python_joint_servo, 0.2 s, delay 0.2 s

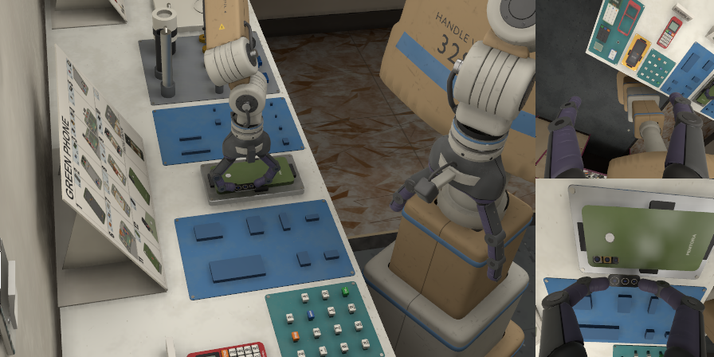R joints 61 60 -106 111 -52 -26 -19, 245 -359 33, 1 3 -100, -88 48 1, 37, tips 0 -28 130, 0 26 130. L joints 129 11 -107 90 -82 38 -104, 386 135 417, 0 0 -100, 0 -100 0, 126, tips 0 75 146, 0 -74 147. Torso joints 597. Base. Camera 1002 403 1096, -53 -49 -69, -72 69 6
right.servo_j([1.061, 1.054, -1.846, 1.932, -0.914, -0.462, -0.328])
right.gripper.move(0.037)
right.move_thumb(0.000, -0.028, 0.130)
right.move_index(0.000, 0.026, 0.130)
left.servo_j([2.252, 0.187, -1.867, 1.566, -1.426, 0.661, -1.814])
left.gripper.move(0.126)
left.move_thumb(0.000, 0.075, 0.146)
left.move_index(0.000, -0.074, 0.147)
torso.move(0.597)
base.move(0.000, 0.000, 0.000)

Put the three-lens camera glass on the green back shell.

right.servo_j([1.089, 1.102, -1.895, 1.832, -0.836, -0.376, -0.462])
right.gripper.move(0.023)
right.move_thumb(0.000, -0.025, 0.128)
right.move_index(0.000, 0.020, 0.129)
